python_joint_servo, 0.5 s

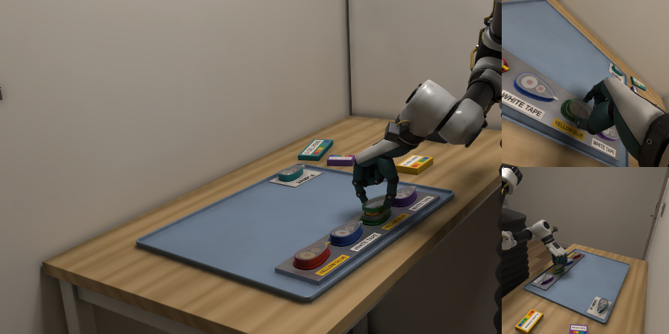R joints -50 27 135 -20 -88 102, 141 -392 54, 0 0 -100, 18 -98 0, 22, tips 15 21 124, 15 71 126, 7 45 64, -10 42 58, -22 41 52. Torso joints 387. Base. Camera 1089 429 546, -59 -75 -31, -77 64 -8
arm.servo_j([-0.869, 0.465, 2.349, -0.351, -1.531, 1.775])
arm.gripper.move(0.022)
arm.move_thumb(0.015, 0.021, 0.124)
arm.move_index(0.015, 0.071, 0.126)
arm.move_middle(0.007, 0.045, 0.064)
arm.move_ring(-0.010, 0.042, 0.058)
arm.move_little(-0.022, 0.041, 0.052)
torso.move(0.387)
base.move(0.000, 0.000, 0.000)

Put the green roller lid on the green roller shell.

arm.servo_j([-0.856, 0.454, 2.342, -0.354, -1.532, 1.762])
arm.gripper.move(0.007)
arm.move_thumb(0.016, 0.030, 0.123)
arm.move_index(0.016, 0.061, 0.124)
arm.move_middle(0.007, 0.044, 0.064)
arm.move_ring(-0.010, 0.041, 0.058)
arm.move_little(-0.021, 0.040, 0.053)
